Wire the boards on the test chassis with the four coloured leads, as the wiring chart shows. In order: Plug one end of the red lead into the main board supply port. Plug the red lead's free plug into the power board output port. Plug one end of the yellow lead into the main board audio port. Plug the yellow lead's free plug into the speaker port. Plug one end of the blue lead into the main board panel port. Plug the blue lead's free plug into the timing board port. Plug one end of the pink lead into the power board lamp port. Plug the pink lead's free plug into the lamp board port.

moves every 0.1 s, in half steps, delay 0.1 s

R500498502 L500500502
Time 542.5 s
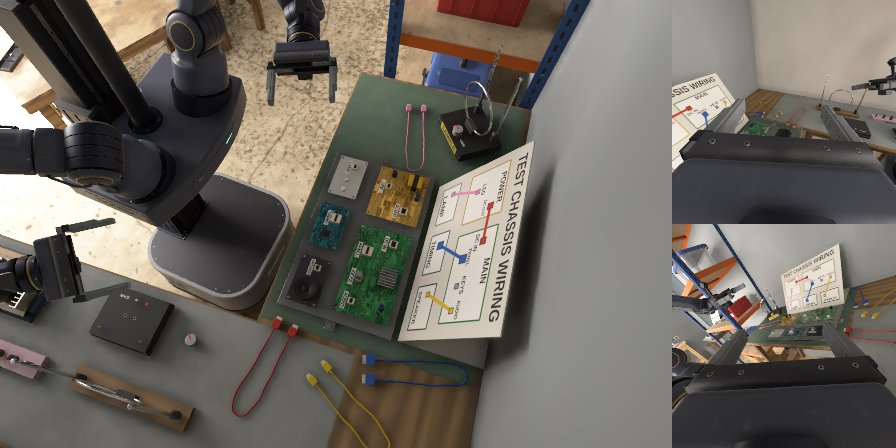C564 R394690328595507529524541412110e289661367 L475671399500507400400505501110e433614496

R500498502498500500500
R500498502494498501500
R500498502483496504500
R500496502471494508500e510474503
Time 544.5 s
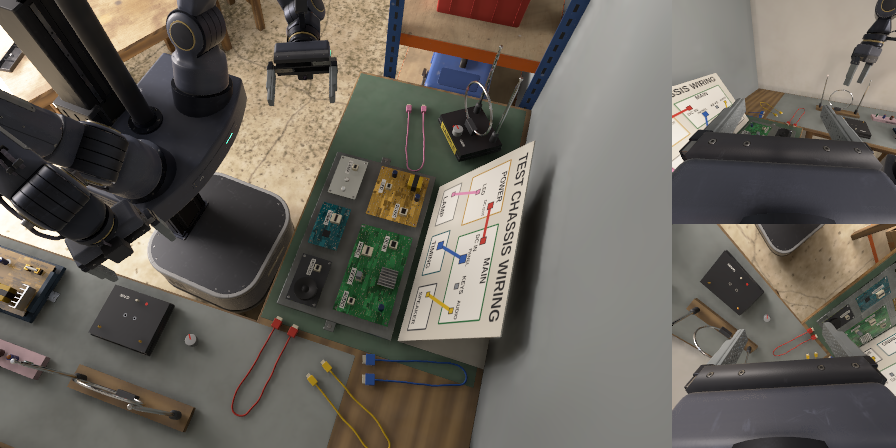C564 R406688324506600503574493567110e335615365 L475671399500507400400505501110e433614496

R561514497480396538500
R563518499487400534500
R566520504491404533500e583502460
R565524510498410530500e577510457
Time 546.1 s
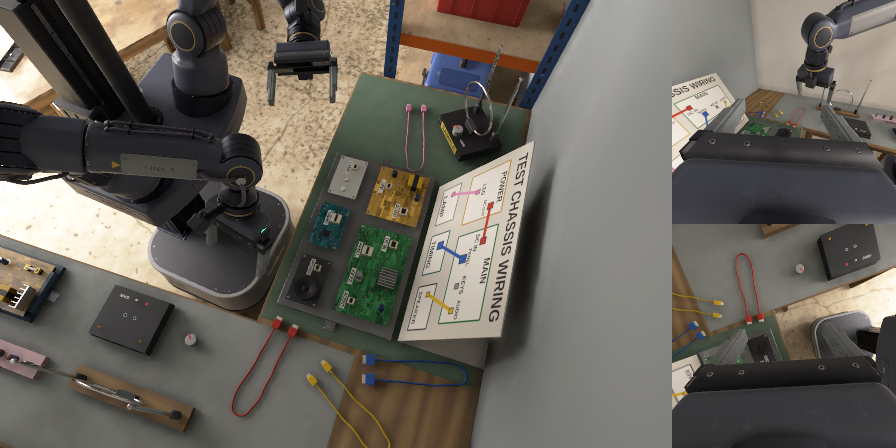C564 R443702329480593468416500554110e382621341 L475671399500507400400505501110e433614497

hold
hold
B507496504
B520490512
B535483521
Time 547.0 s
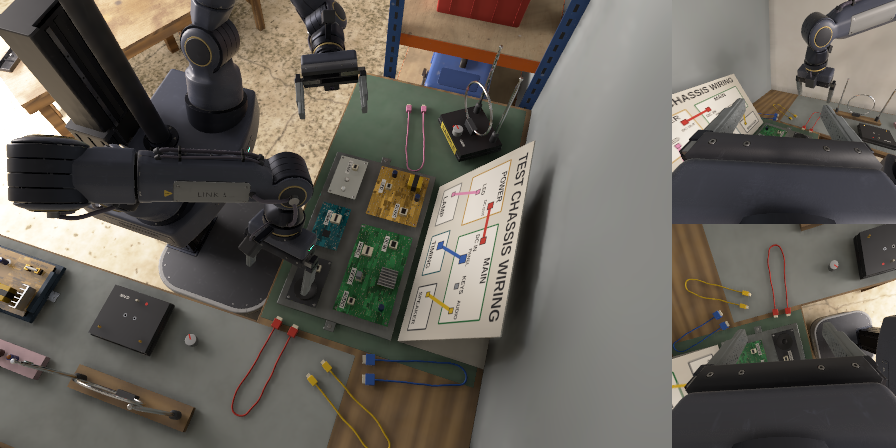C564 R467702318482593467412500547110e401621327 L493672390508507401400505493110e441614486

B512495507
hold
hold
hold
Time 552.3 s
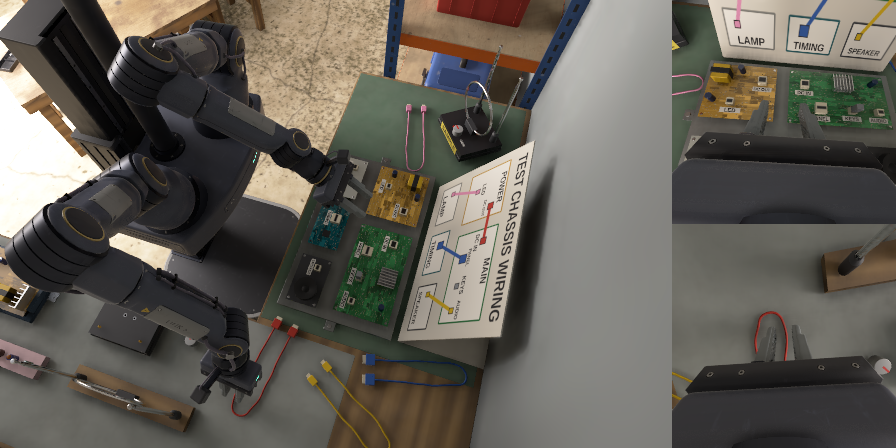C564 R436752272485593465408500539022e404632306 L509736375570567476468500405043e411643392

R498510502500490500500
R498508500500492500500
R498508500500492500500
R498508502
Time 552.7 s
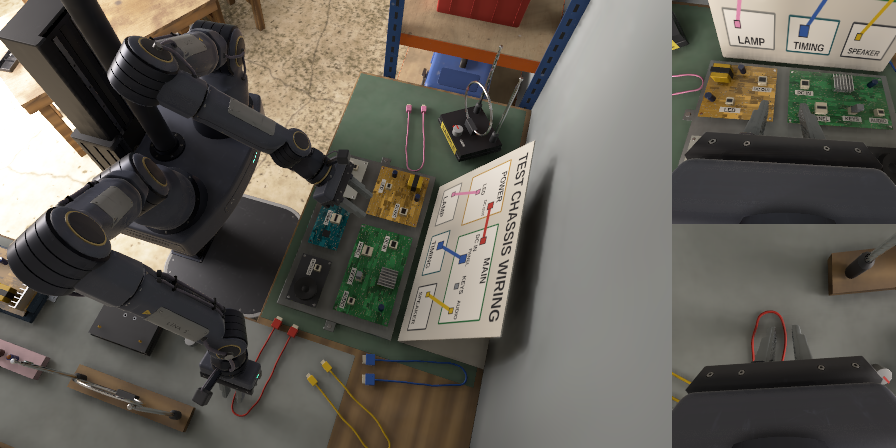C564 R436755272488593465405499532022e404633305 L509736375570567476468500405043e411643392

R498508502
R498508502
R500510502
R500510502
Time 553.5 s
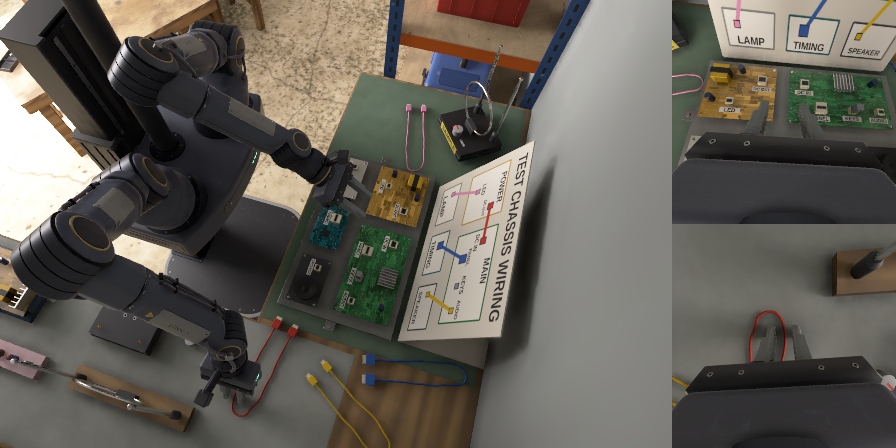C564 R436757271489593464404500529022e405635304 L509736375570567476468500405043e411643392

hold
hold
R500498502500500500478
hold
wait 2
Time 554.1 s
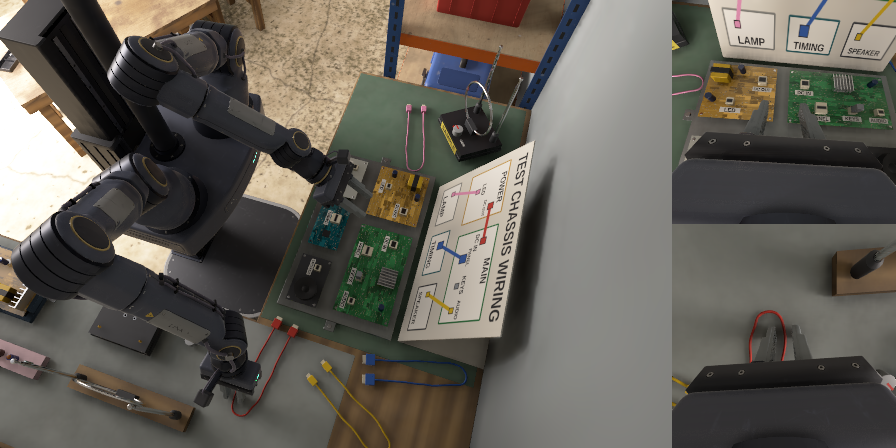C564 R436757272489593464404500530017e405635304 L509736375570567476468500405043e411643392

hold
hold
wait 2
R499478506
R501454508
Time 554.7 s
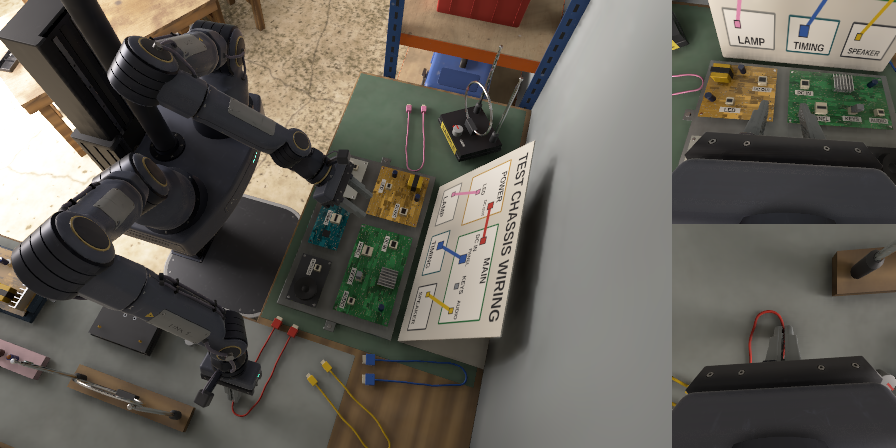C564 R436757272489593464404499530002e405635304 L509736375570567476468500405043e411643392

R502424512
R504406515
R506390515
R506378517
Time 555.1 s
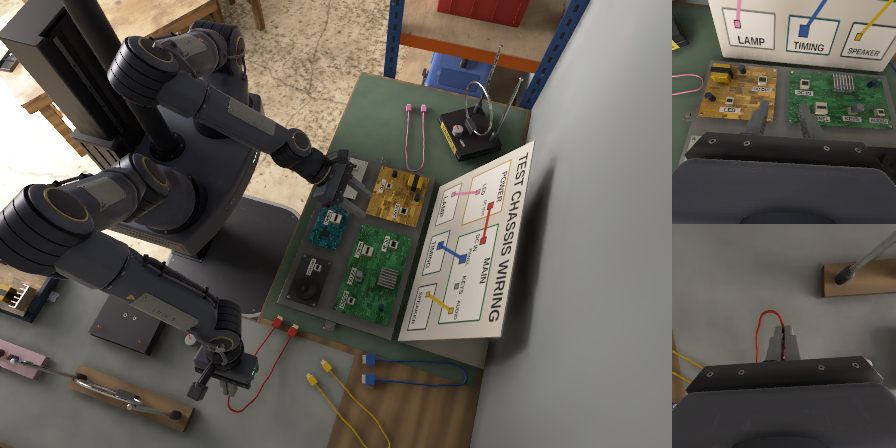C564 R437743273489593464404500529002e399626312 L509736375570567476468500405043e411643392

R507372519502500498500
R507372519505500497500
R506374517507502497500
R508376517508502499500
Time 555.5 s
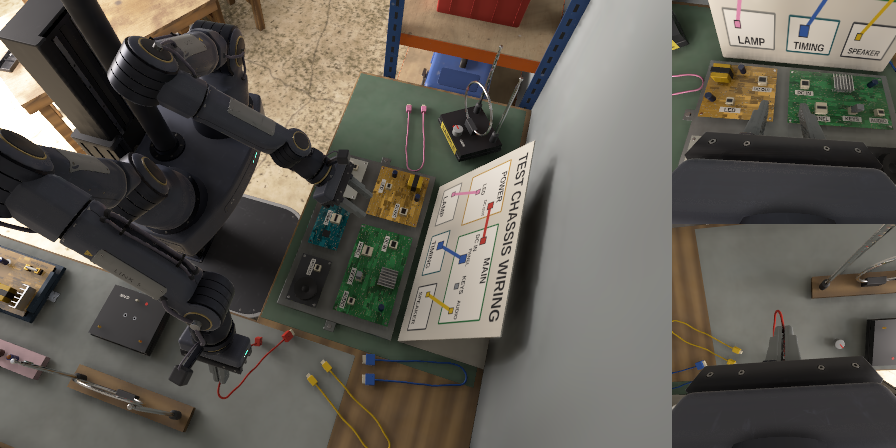C564 R438720276490593465404500529002e387616327 L509736375570567476468500405043e411643392

R515374520508500499500
R521380523509500497500
R536382530509502497500
R551394536506502499500
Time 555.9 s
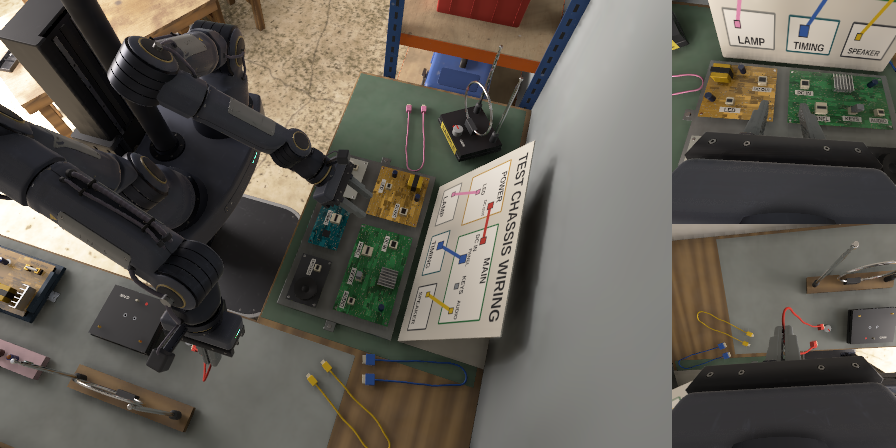C564 R441690281492595471405500530002e381613336 L509736375570567476468500405043e411643392

R572410543506500499500
R590426548507500497500
R602452550509502497500
R611470553509502497500
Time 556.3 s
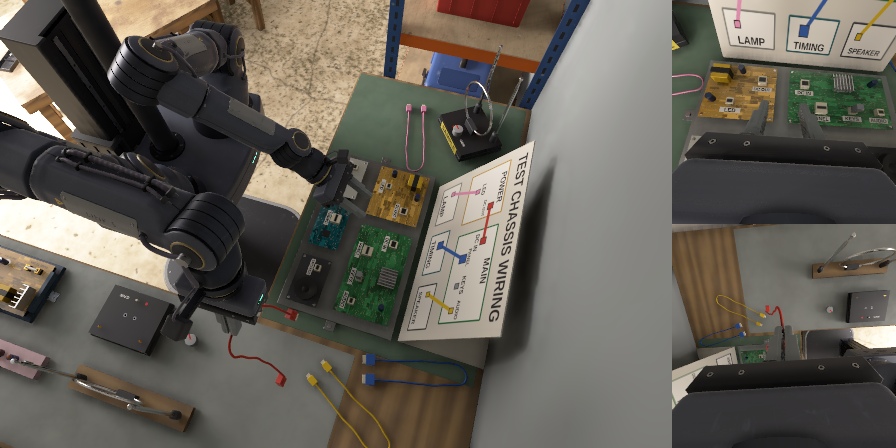C564 R456671289493597476405500530002e386614331 L509736375570567476468500405043e411643392

R615488558507502497500e596534452
R614498559505500497500e598536466
R610502565503500492500
R604502576504500488500
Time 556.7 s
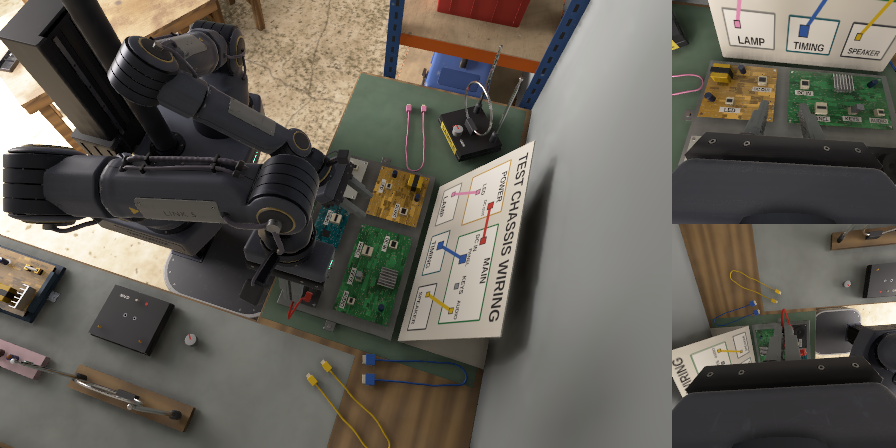C564 R480667301494598482405500531002e406621322 L509736375570567476468500405043e411643392

R594502587506500489500
R587502596507500491500
R575504604507500495500
R562506612509500497500
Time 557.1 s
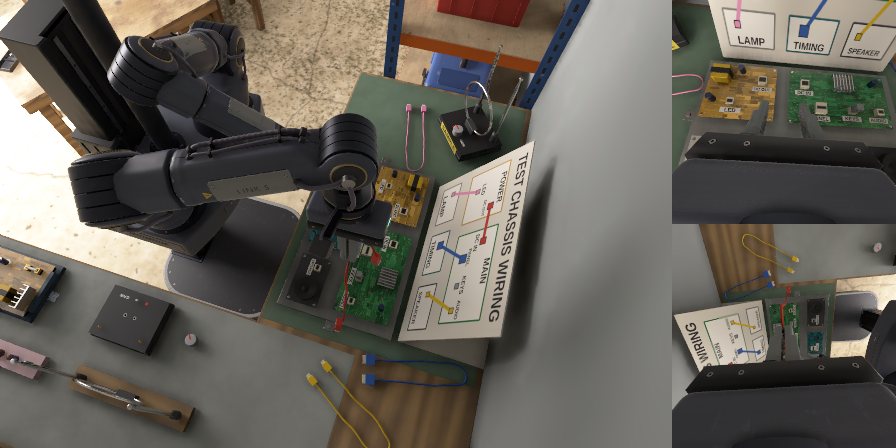C564 R500667319501599486405505531002e423626324 L509736375570567476468500405043e410643392

R551506621509500497500
R541508621507500497500
R530512614505500497500
R525514603e539514534
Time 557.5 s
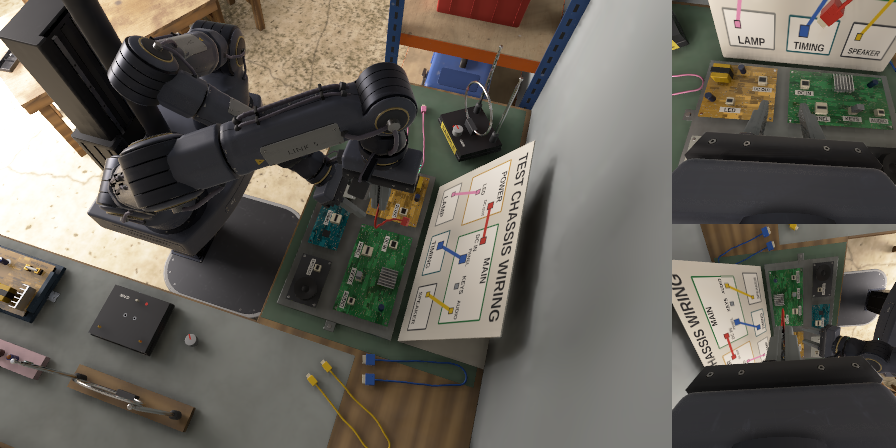C564 R512669343502600491405505531002e436629333 L509736375570567477468500405043e410643392

R519518590502500498500
R515520575502500500500
R509520564
R506518552
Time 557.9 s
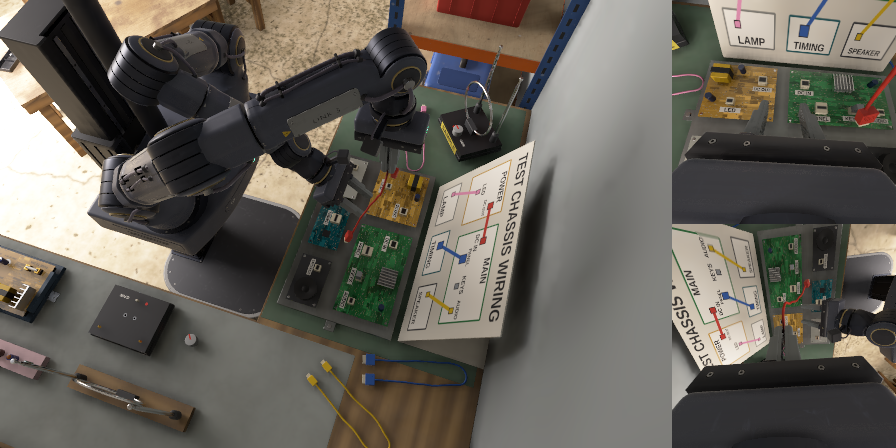C564 R516673362503600493405505532002e443631340 L509736375570567476468500405043e410643392

R503516537501500504500
R500512524501500510500
R500508514
hold
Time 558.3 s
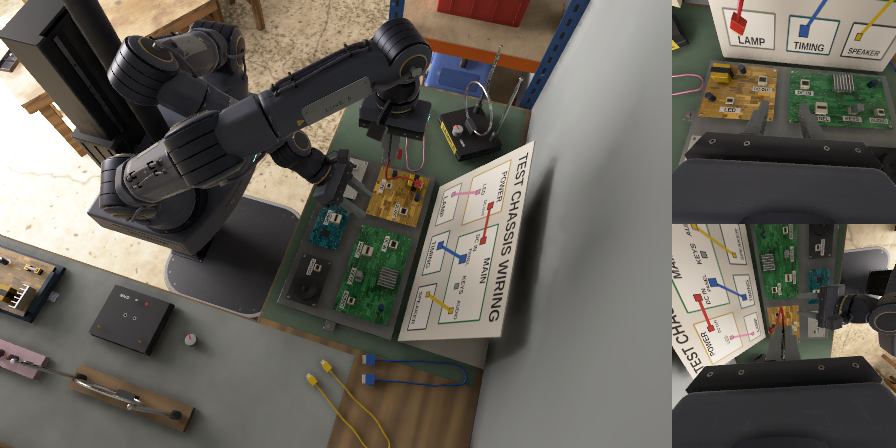C564 R518677370500600493405502532002e447633345 L509736375570567476468500405043e410643392

hold
hold
hold
hold
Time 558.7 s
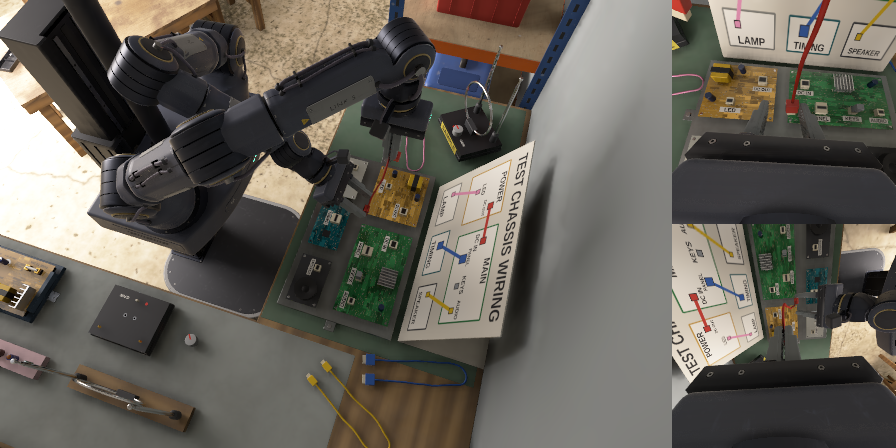C564 R518677371498600493405501532002e448634345 L509736375570567476468500405043e410643392

hold
hold
hold
hold
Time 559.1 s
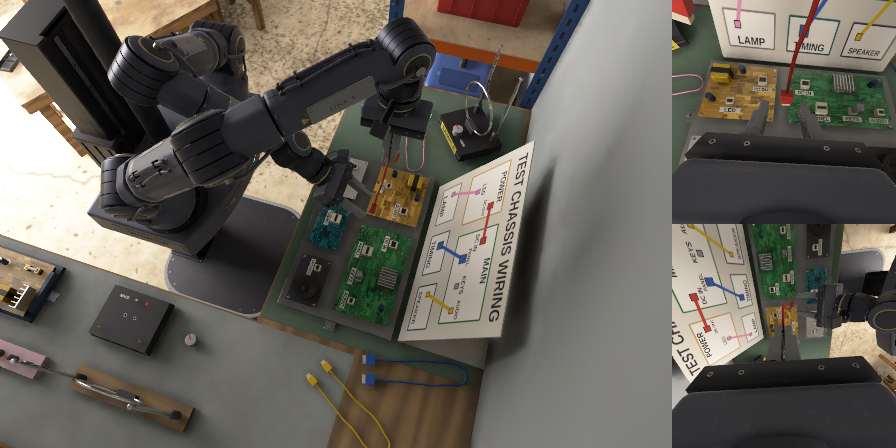C564 R518677371498600493405501532002e448634345 L509736375570567476468500405043e410643392

hold
hold
hold
hold
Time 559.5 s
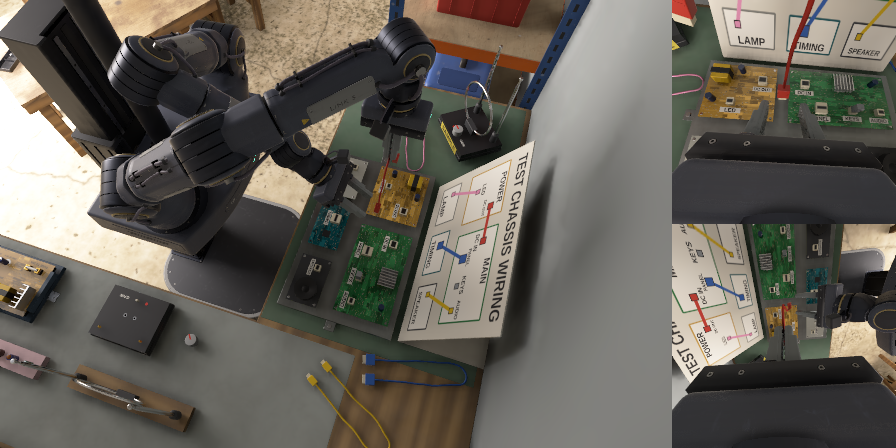C564 R518677371498600493405501532002e448634345 L509736375570567476468500405043e410643392

hold
hold
hold
hold
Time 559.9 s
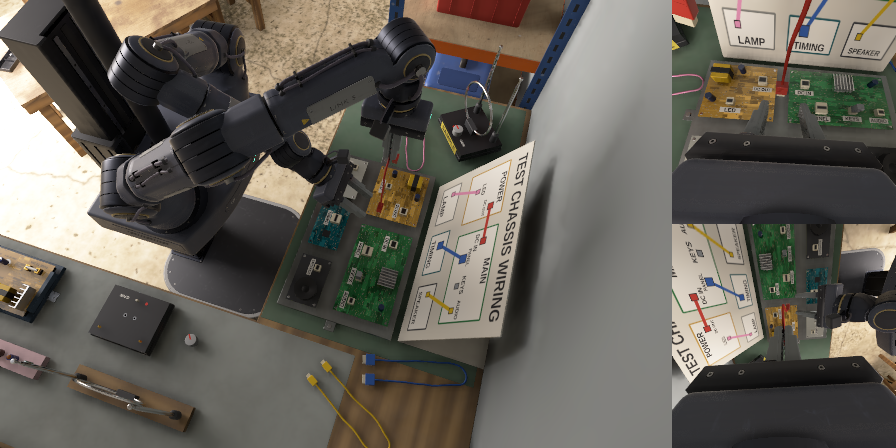C564 R518677371498600493405501532002e448634345 L509736375570567476468500405043e410643392

hold
hold
hold
hold
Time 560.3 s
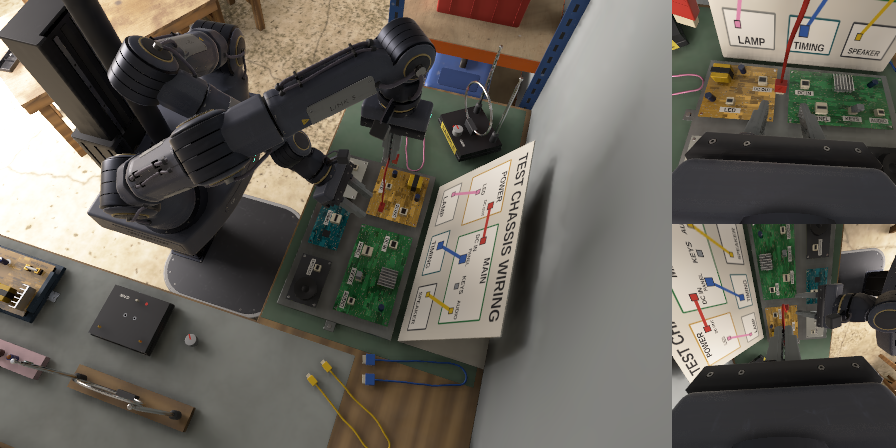C564 R518677371498600493405501532002e448634345 L509736375570567476468500405043e410643392

hold
hold
hold
L526496500508500503500
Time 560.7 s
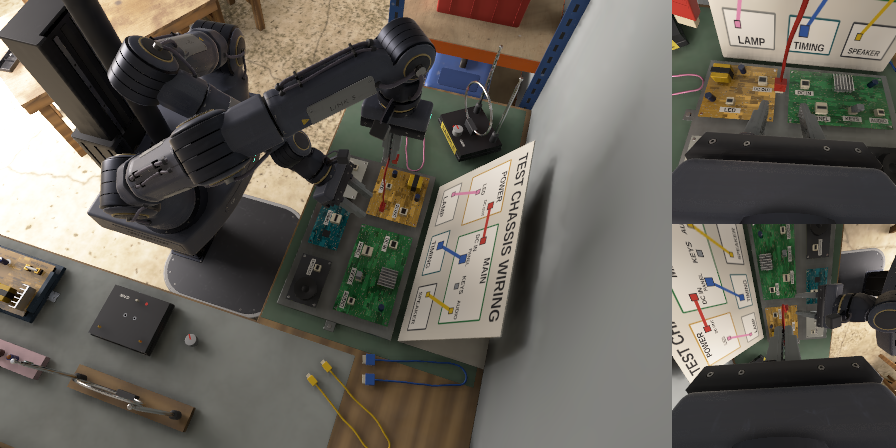C564 R518677371498600493405501532002e448634345 L509736375570567476468500405043e410643392

L551494497514500504500
L553494496510500501500e563486509
L533498495e534500501
L515496496e518502499
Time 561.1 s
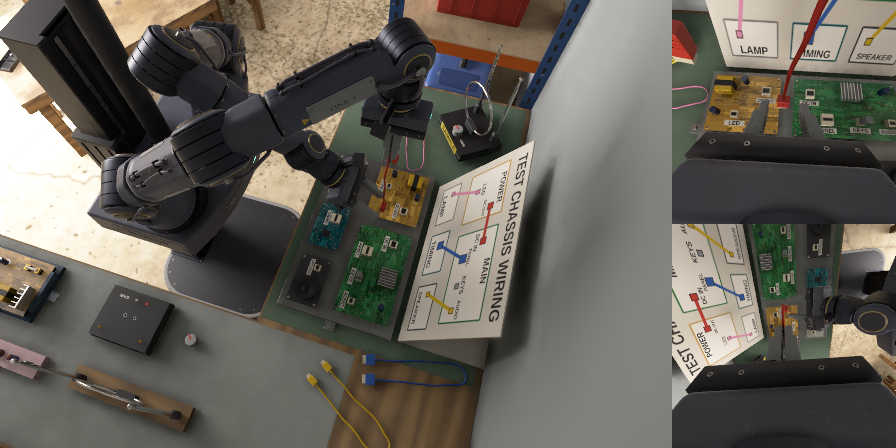C564 R518677371498600493405501532002e448634345 L517735375569570481468506405043e421639394

L506498499500500500500e510500499
Le506500499
hold
hold
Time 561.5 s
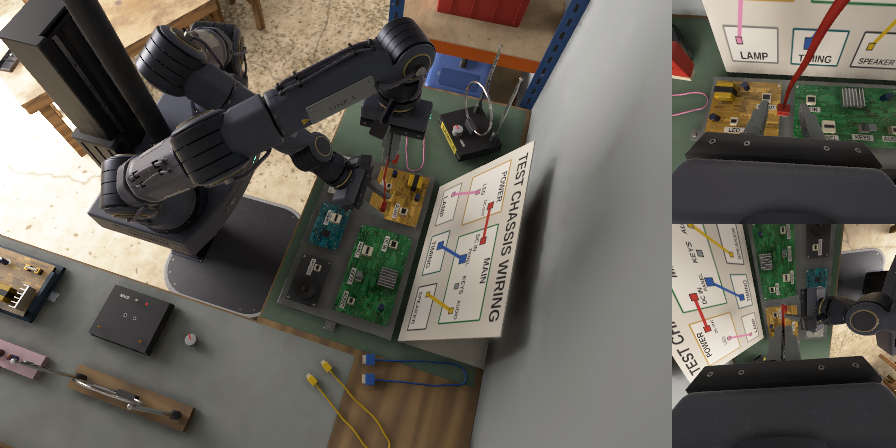C564 R518677371498600493405501532002e448634345 L519735374569570481468506405043e423639394

hold
L500498500500500500460
L502498500500500500460
L502498502500500500460
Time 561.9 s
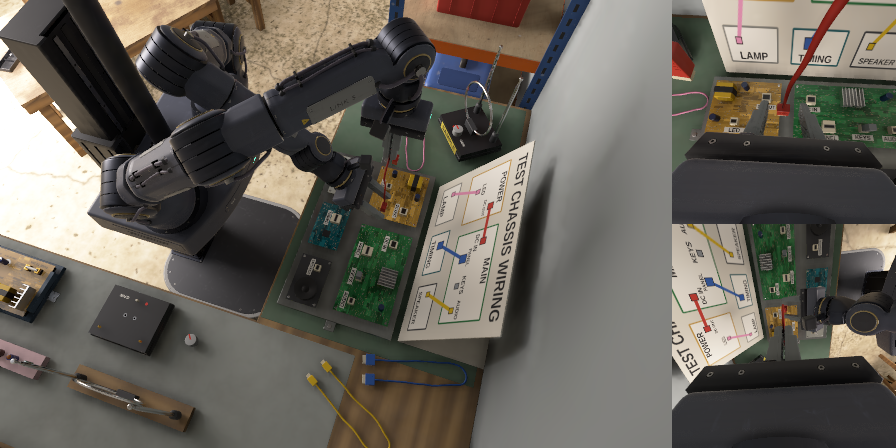C564 R518677371498600493405501532002e448634345 L519735374569570481468506405043e424639394

hold
L500500502500500500460
hold
hold
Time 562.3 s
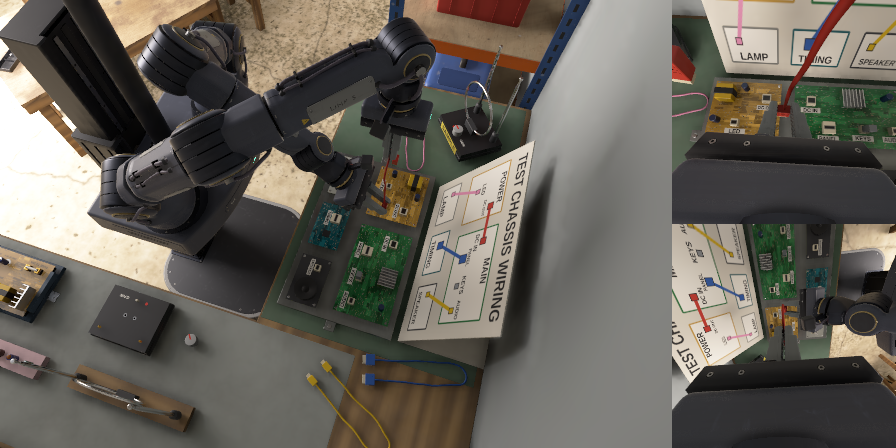C564 R518677371498600493405501532002e448634345 L520735374569570481468506405017e424639394

L498498502
hold
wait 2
R504508486 L503502482496500499500
R509518467 L510508461494500499500
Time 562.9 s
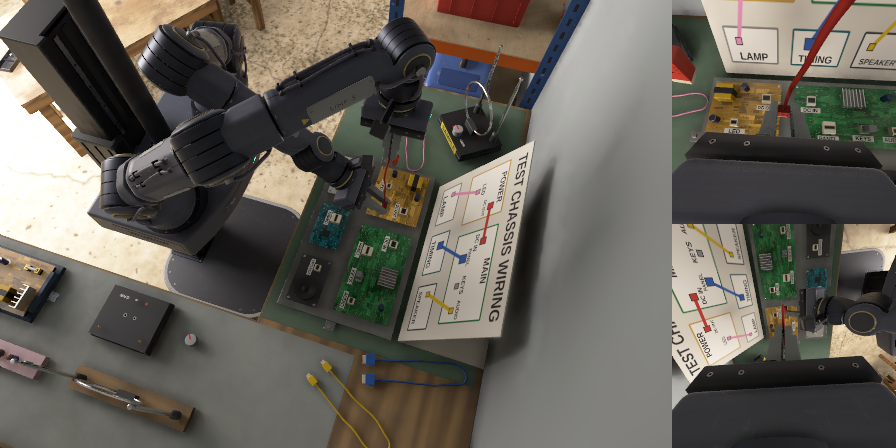C564 R518677371499600493405501532002e448634345 L520735374569570481468506405017e424639394

R516530446 L515518440492500497500
R519536438 L518524432492500497500
R518532446 L516528444492500499500
R514522462 L513528466
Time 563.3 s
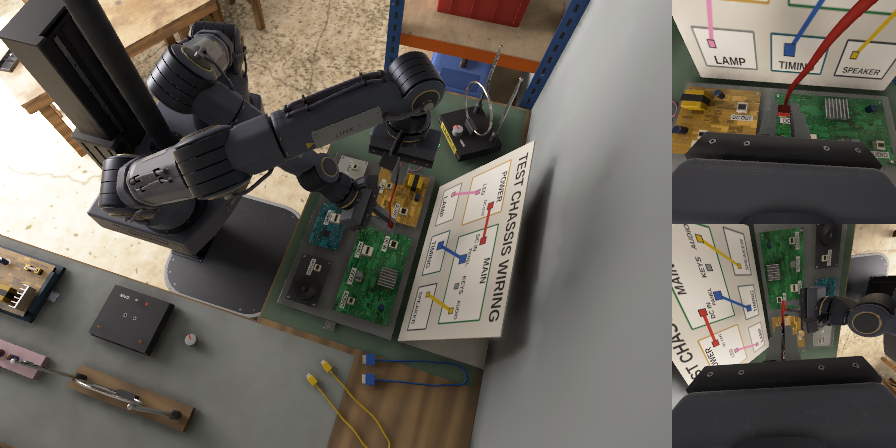C564 R521683361498600493405500532002e448636341 L523739363570568478468502405017e426645390

R508514475 L507524483
R502508486 L503516494
R501504494
R500500500
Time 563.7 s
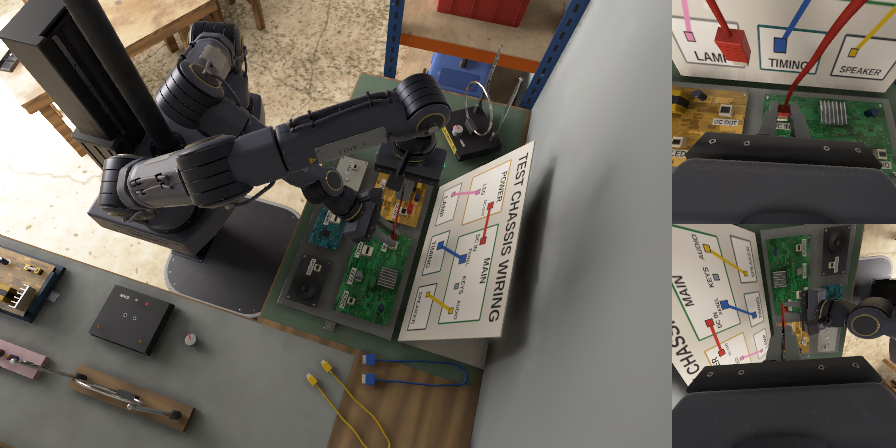C564 R523687354498600493405501532002e449638338 L525744357570568477468500405017e428651386

hold
hold
L500500502
hold
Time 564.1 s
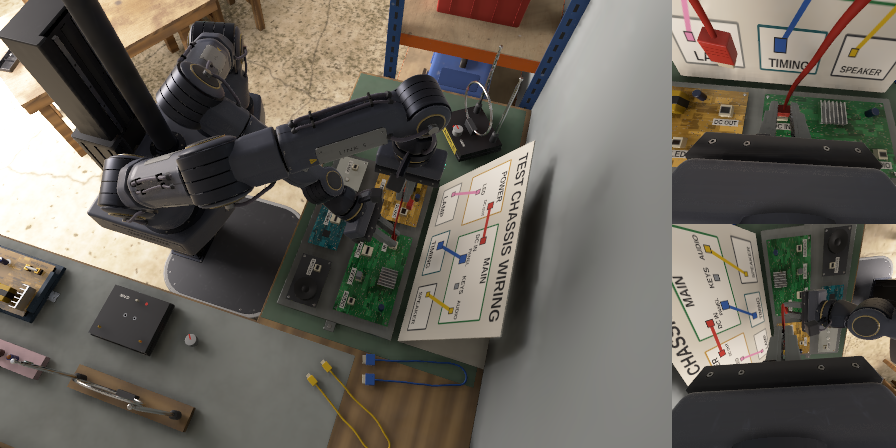C564 R524687354498600493405501532002e449638338 L525745357570568477468500405017e428652386

L500500502500500498500
L500504502498498498500
L502508502498498498500
L502508502
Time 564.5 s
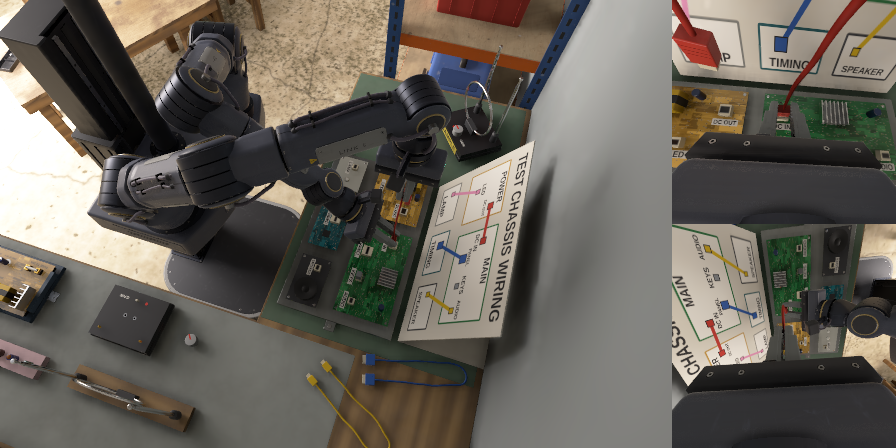C564 R524687354498600493405501532002e449638338 L526745357570567477469500405017e428653385

L500508502
L500508502
L498510502
L498514502
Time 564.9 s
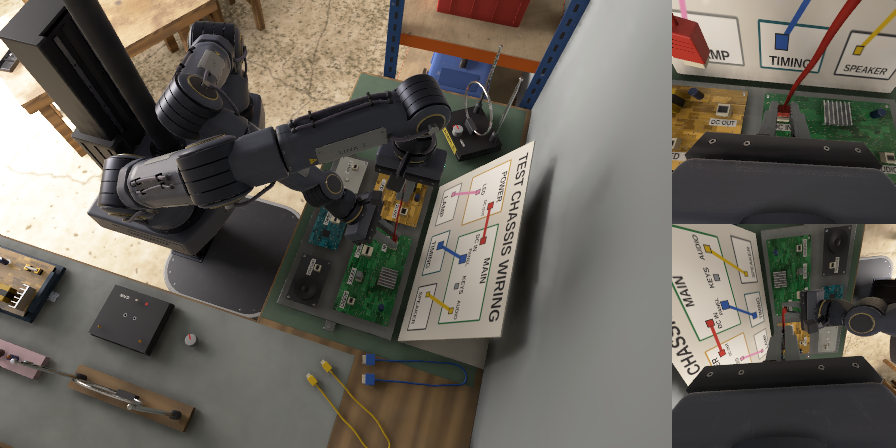C564 R524687354498600493405501532002e449638338 L526747357571566477469500405017e427656384

L498518502
L499522504
L499522504
L499524504
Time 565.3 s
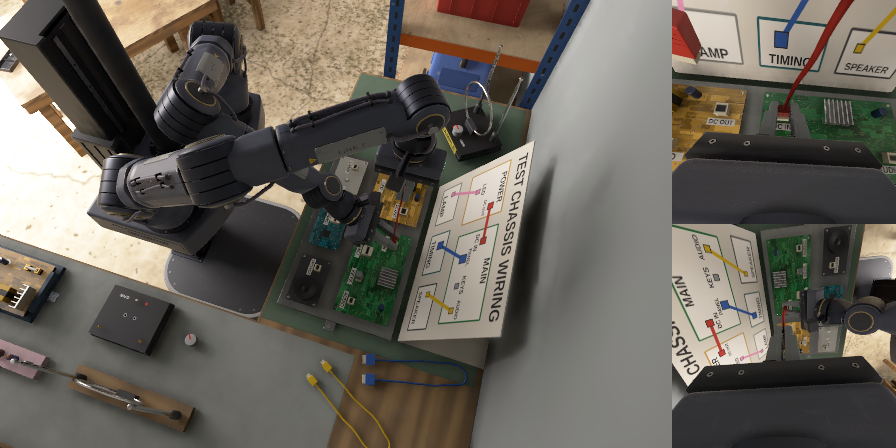C564 R524687354498600493405501532002e449638338 L526749357572566476469500405017e426658383

L499526504
L499530504e503524490
L499536504
L499540504
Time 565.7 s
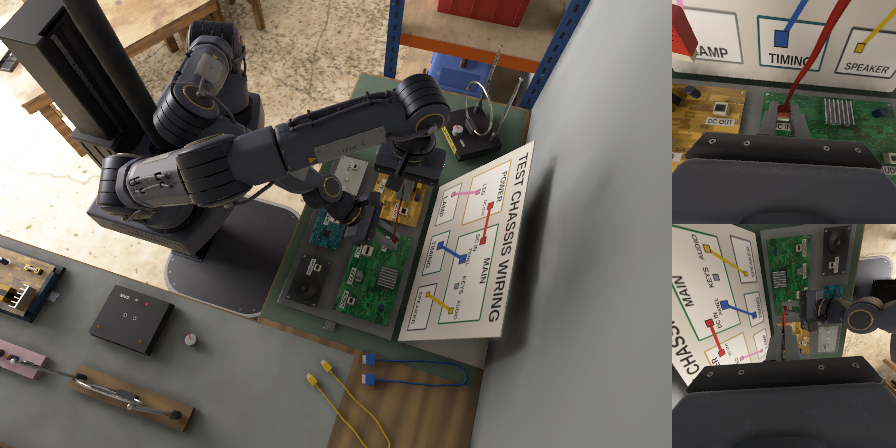C564 R523687354499600493405501532002e449639338 L526749357572565476469500405017e425660382

L500500502502500502500
hold
L498498502501500504500
hold
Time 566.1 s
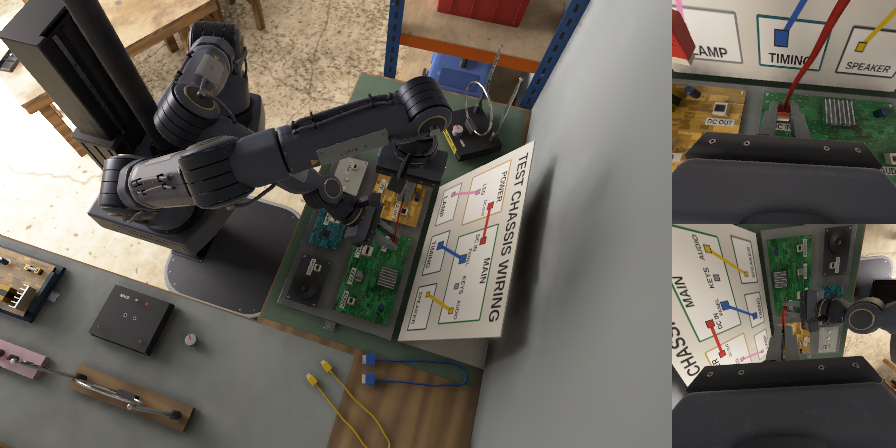C564 R524688354498600493405501532002e450639338 L526749357572566477469500405017e425660382

hold
hold
L497496504502500502500
hold
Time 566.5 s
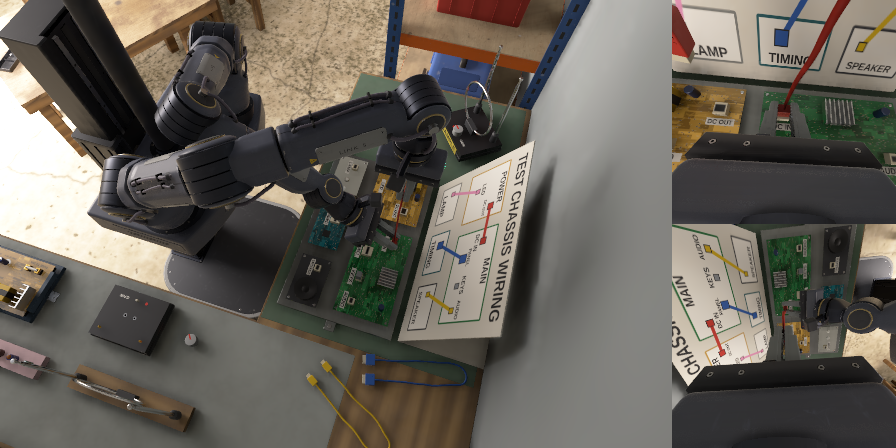C564 R524687354498600493405501532002e449638338 L526749357571566477469500405017e426659382

hold
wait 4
L497496504500500500510
L497496504500500500507
hold
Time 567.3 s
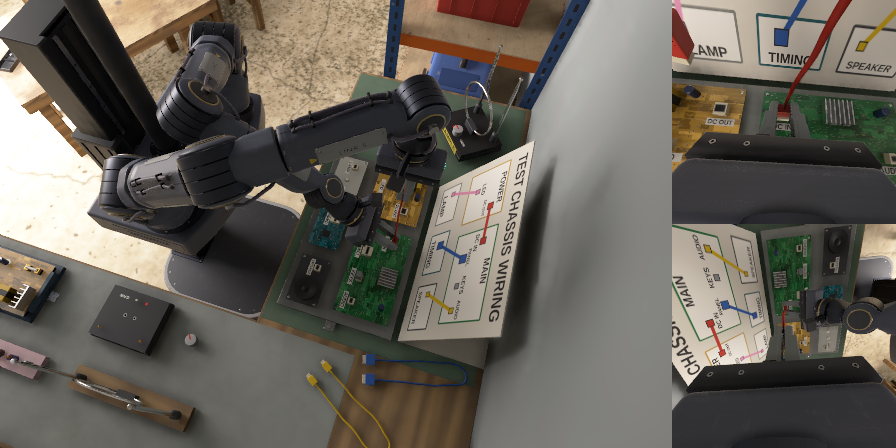C564 R524687354498600493405501532002e449638338 L526749357571567477469500405017e427658383

hold
L497496504
hold
hold
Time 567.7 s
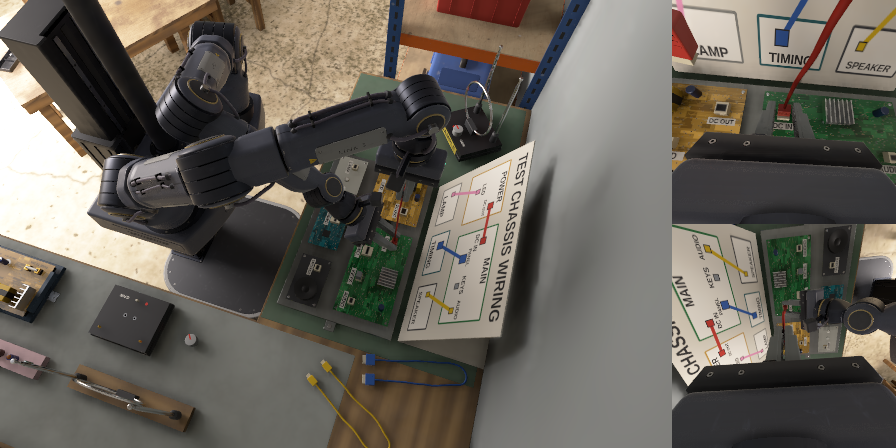C564 R524687354498600493405501532002e449638338 L526748358571567477469500405024e427657383

hold
L483482508500500500520
L467462517
L460438535510500498500
L466424552521500493500
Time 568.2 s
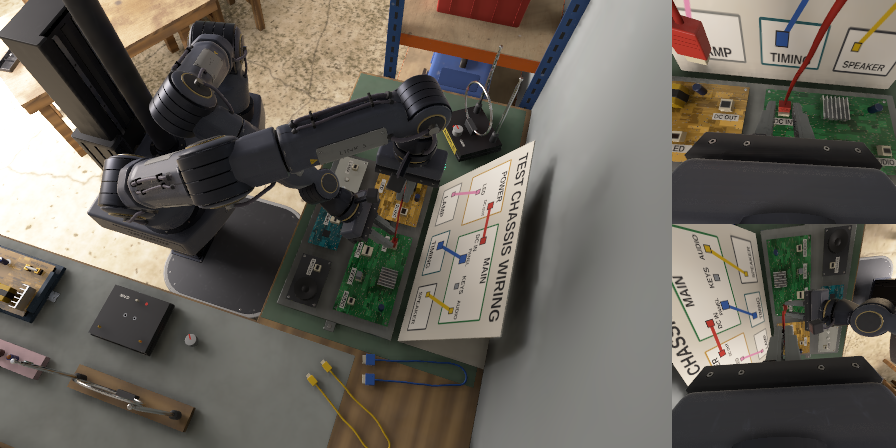C564 R524687354498600493405501532002e449638338 L523745359571567477469500405024e423653385

L480416564527500492500
L498418570527500492500e509416564
L507432562521500495500e518430557
L510454544512500498500e514458541
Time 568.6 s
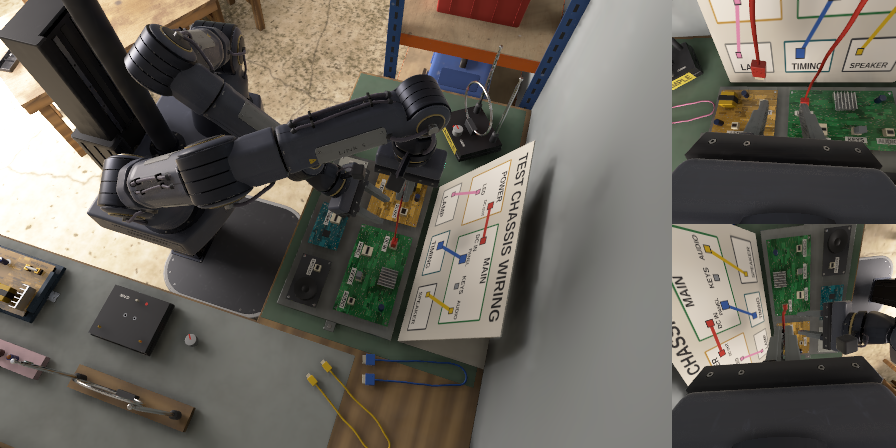C564 R524687354499600493405501532002e449638338 L518728371574566489469519407044e420636396

R498500502 L506474527506500499500e509478524
L504486515e506488513
L501492506e504496503
Le502500500
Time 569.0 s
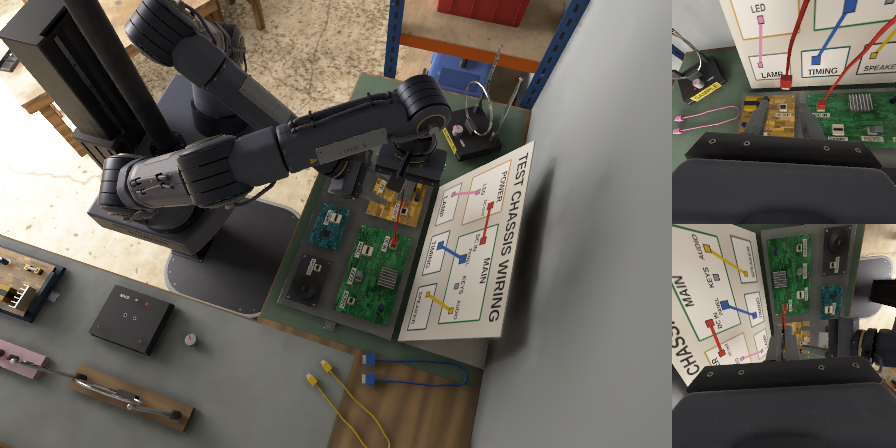C564 R524687354498600493405501532002e449638338 L520721377575566492469524408044e421630402

hold
hold
L528500488498498500500
L556502478
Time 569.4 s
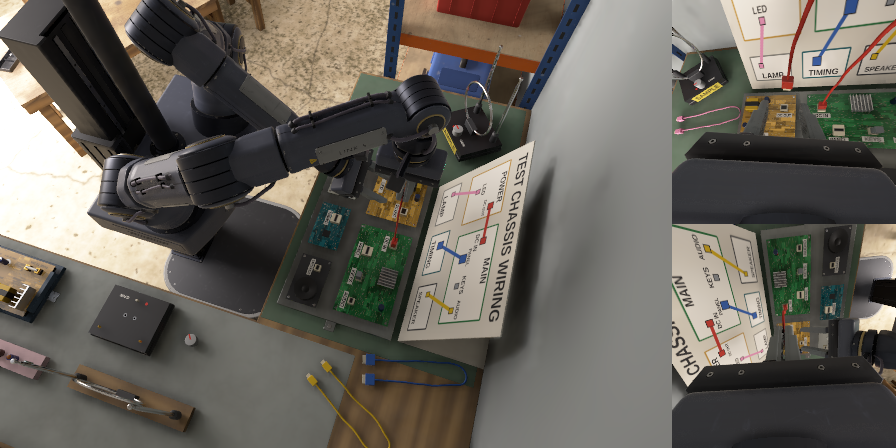C564 R524687354498600493405501532002e449638338 L520721378575566492469524408044e421630402

L558504480
L538500487
L517498494
L506498499
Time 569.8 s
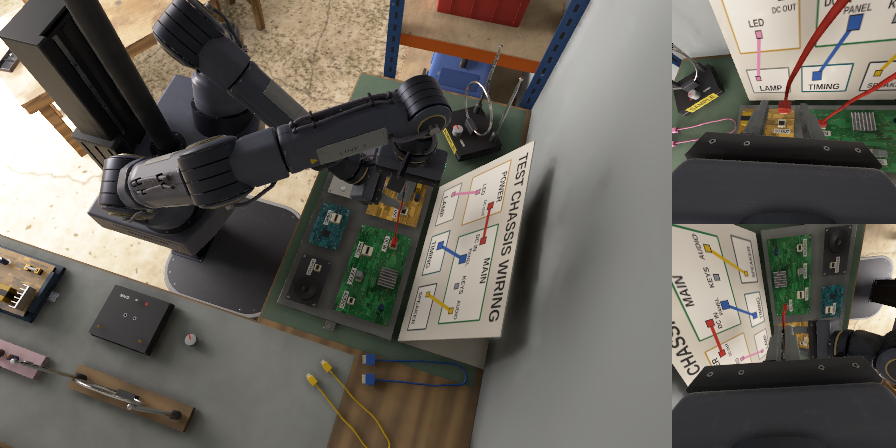C564 R524687354498600493405501532002e449638338 L531722374575566493470524408044e432631402

hold
L500498500
hold
hold
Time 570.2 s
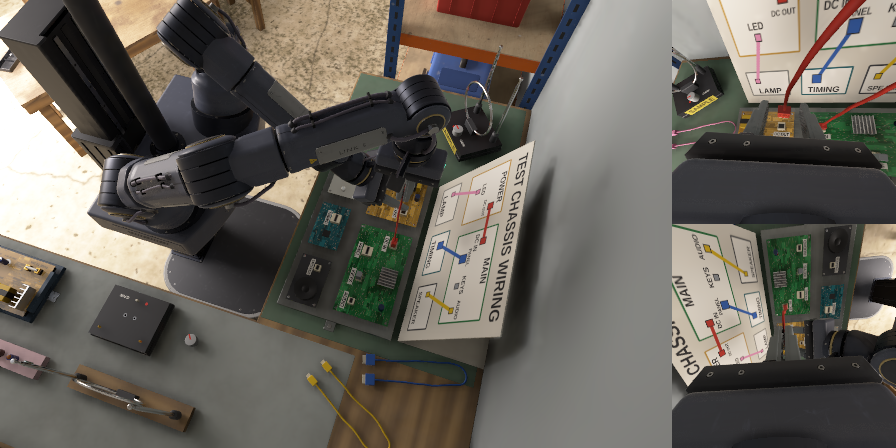C564 R524687354498600493405501532002e449638338 L532722373575566493470524408044e434632402

L498498502500500500460
L498498502500500500460
L498498502500500500460
L498498502500500500460
L498498502500500500473
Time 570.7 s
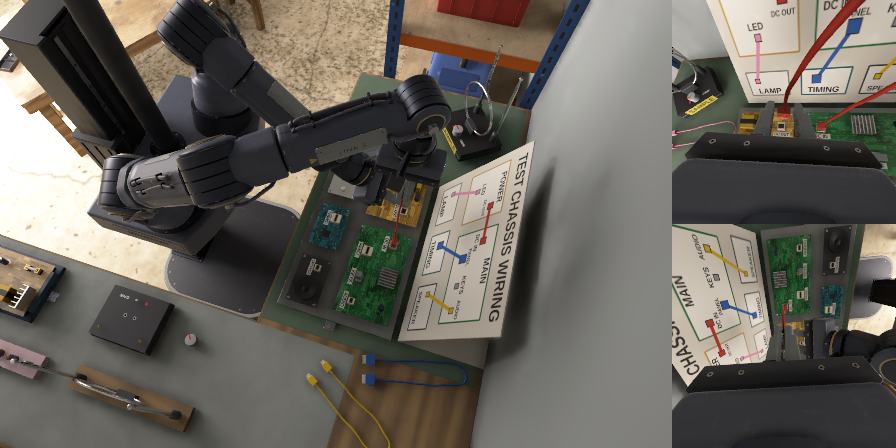C564 R524687354498600493405501532002e449638338 L532722373575566493470524408020e434631402

hold
hold
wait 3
R507514507 L496518516491500503500
R516534513 L496542530483500504500
